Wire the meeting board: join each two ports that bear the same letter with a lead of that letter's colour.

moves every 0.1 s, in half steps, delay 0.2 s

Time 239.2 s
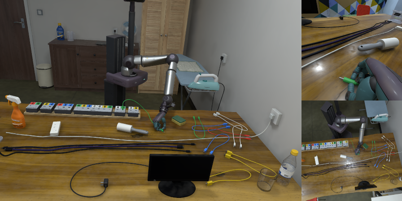C526 R535728594525589461416500445001t518534606i519556607m506544572r490540564l479539558e552625696

Rm500500497r500500497
Rm500500497r500501498
Rm500500497l500501499
R498498500r499501499
R498490500t500503498i501496497m500500498r499501498l500501499
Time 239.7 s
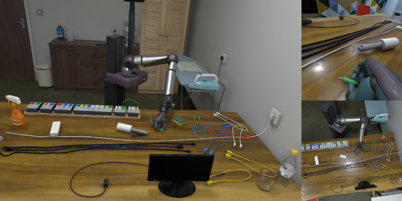C526 R535728594525589461416500445001t518534606i518556608m506544567r490540560l479540555e552625696

R498476500t500504498i501494497m500501498l500501498
R492446500504502500500m500501498r500501498
R486416503510506499500m500501498r500501498l500501498
R474384507518512497500i501495498m500500498r500501498
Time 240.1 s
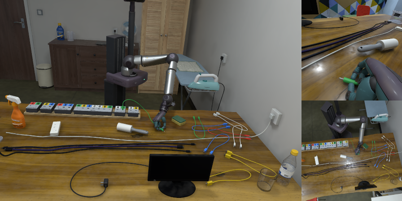C526 R535724594525589462416500445001t517534606i519556608m507545565r490541558l478541553e551621696

R467364512526518497500
R449360519534522496500t501505498r500501499l500500499
R433366524542528498500t501506497i501493496
R410388533550532497500t501507497
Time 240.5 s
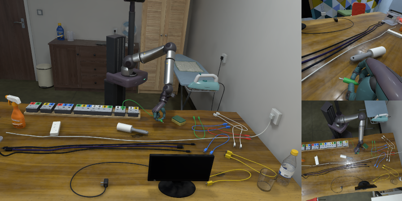C526 R530703596523593472412508454001t517534606i519556608m507545563r490542557l478542552e540595692

R390412542556536495500t501508496i502492495
R375438551560536495500t501509496i502491495
R365458555560538495500t501510495i502490494
R361474558560538495500
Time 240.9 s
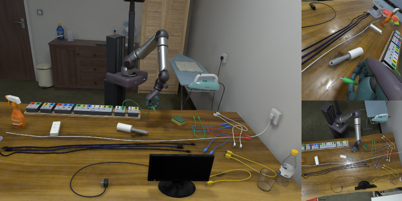C526 R512686604523597497405522478001t517534606i519555608m507545563r490543556l478541551e522576685

R359486558560538495500
R357494560560538495500
R355500560560536497500
R353506562560536497500
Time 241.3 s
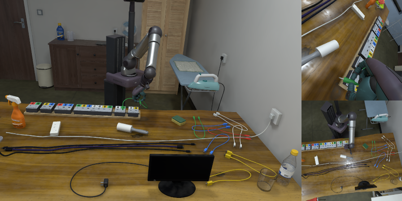C526 R488682615529592526404527509001t517535606i519555608m507545563r490543556l478541551e510573672

R355508560558536495500
R357512562558538495500
R359516562560538495500
R365528559560538497500t501509496i501492495r500501499
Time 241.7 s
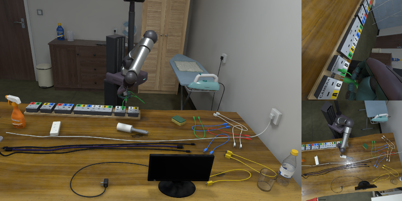C526 R463683627540578549410522539000t517535606i519555608m507545563r490543556l478541551e501580654

R375542555560538495500t501505498i501494497m500501499
R400568545548532495500t501504499i501495498
R430588534536522496500t501504498
R463584520520512499500
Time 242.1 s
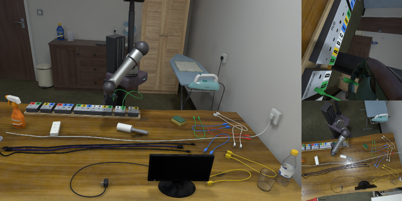C526 R441689637555556562423506563001t518534606i519555608m507546562r490543556l478541551e486598633

R485562511i501495497
R496534504t500506497i501494496
Rt500505498i501495497e492506496
hold
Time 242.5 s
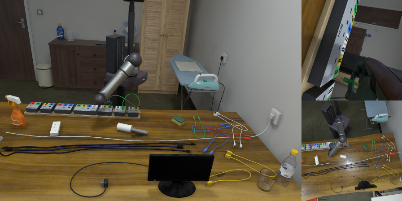C526 R437701639559550564426500568001t518534606i519555608m507546562r490544556l478541551e480611626

hold
hold
hold
hold
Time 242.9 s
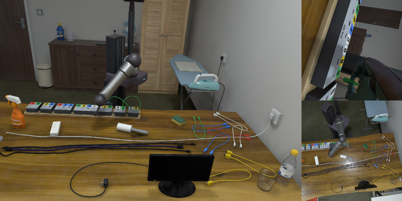C526 R437701639559550564426500568001t518534606i519555608m507546562r490544556l478541551e479611626

R500498504
hold
R500498504
hold
hold
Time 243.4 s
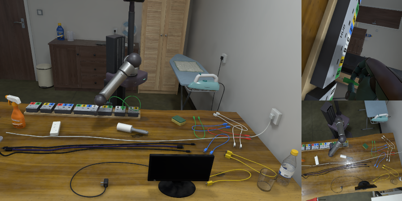C526 R437701639558550564426500568001t518534606i519555608m507546562r490544556l478541551e480611626

R502506504508500500500
R502514506512500499500
R502520506514500499500
R500518504
R500516502
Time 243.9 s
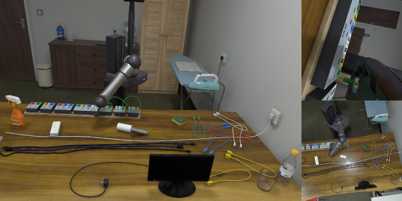C526 R437703640558547566426497567001t518534606i519555608m507546562r490544556l478541551e479615624

R500512502
R500512502
R500510502
R500510502
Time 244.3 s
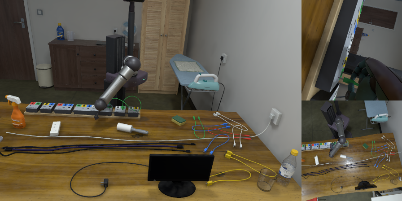C526 R437706640559545567426496567001t518534606i519555608m507546562r490544556l478541551e479618623

R500510502
Ri501494497
Rt502506498i501493496
Rt503507497i502492495
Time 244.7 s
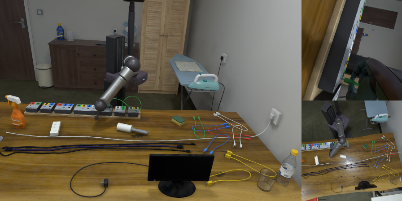C526 R437707640559546567426496567001t516534606i519556608m507546562r490544556l478541551e478619623

Rt503508496i502491494
Rt503509496i502490494
Rt503510496
Rt503512494i502488492m500499501
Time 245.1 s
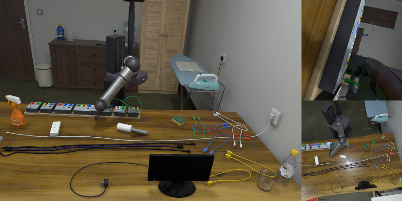C526 R437707640559546567426496567001t516535606i519556608m507546562r490544556l478541551e478619623

R500504500t504519489i504482487r500499501
R498506498t504522487i504480484
R498510498i504479484
R498512498r500500499
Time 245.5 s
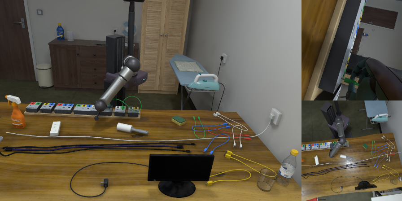C526 R437707639559546567426496567000t517535606i519556608m507545563r490543556l478541551e478619623

R500512500i505478483
R500512500
R500514502
R500514502
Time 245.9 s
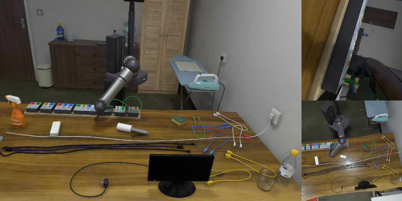C526 R437709639559545567426495568000t515536606i518556608m507545563r490543556l478541551e478620623

hold
hold
hold
R500504502t503512494i502488493
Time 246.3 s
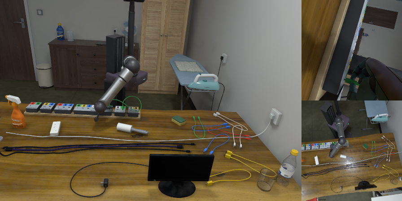C526 R437709639559546567426495568000t514536606i518556608m507545563r490543556l478541551e478621623

R500500504t501500500i500499500
Rt500498500i498502500
R502498504498500500500t500495500i496504499
R502492506490500507500t501493500i498508499m500499503r500499502l500499501
R502484506479500515500t503492501i499508499m500500506r500498506l501497503
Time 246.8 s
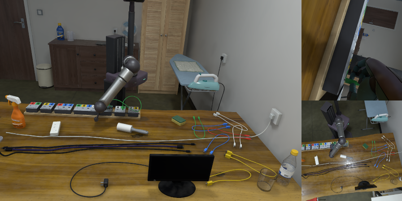C526 R437709639559546567426496567002t514534606i519558609m507545563r490543556l478541551e478620623

R502478506471500522500t503497501i499504499m500499507r500499505l501498505
R502478508467498522500t502501501m500500506r500499503
R502478508467498524500t501503500i500499500m500500505r500500502
R502480508469498522500r500500502l500501503
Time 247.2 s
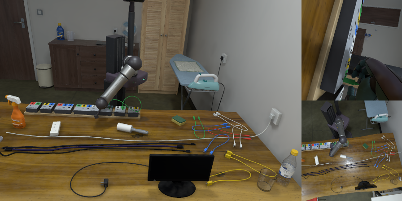C526 R437707640554559560427497568012t517527606i517565608m507544570r490541561l479539555e484611626

R502486506479500515500m500500503r500500502
R500492504m499500503r500500502l500500503
R500498502496500502500r500500502
Rr500500502
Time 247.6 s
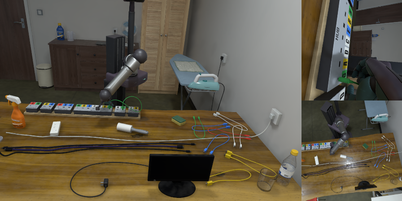C526 R437705640546574550426500568009t517530606i518564608m507544574r490541563l478540558e490603631

R500500502
Rt500504500i500495500r500499502
R500500500t500505500m500500499
R500500498i500495500
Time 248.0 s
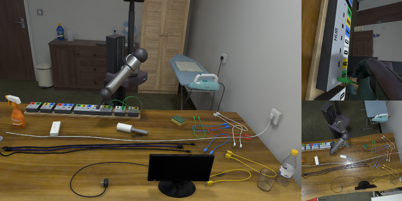C526 R437705640546574549426501568008t517531606i518564608m506544575r490540565l478539559e490603631

Ri501495500
Ri501495500
Rt501501500i501494500
Rt500502500i500494499
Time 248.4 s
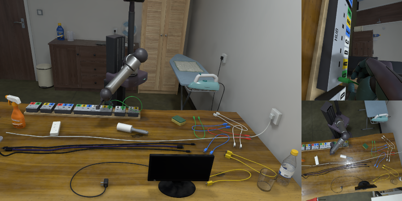C526 R437705639546574549426500568001t517535606i519558608m506543574r490540566l478539559e490603631

Rt500498500i500495499
Rt500502499i500496498r500500499
R498502500t501509495i502490494m500500498r500500497l501500498
R498504500t502516491i503486490m500500497
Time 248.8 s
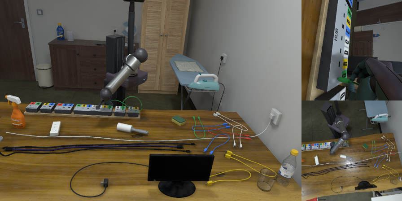C526 R437705639546574549426500568000t517534606i519554608m506543574r490540566l478539559e490603631

R498508498t502517490i503484489m500500497r500500497l501500497
R500512498m500500497r500500497
R502518498m500500497r500500497l500500498
R504522498m500500497r500500497l500500498
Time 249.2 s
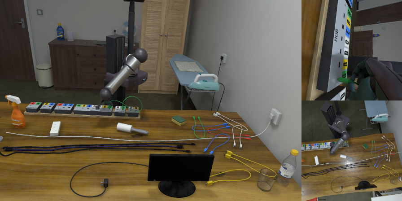C526 R437705639545574549426500568000t518536605i519553608m506544571r491540563l479539556e489604631

R504526498i503484490m500500497r500500497l500501498
R504524498
R504522498m500500497r500501497l500501498
hold
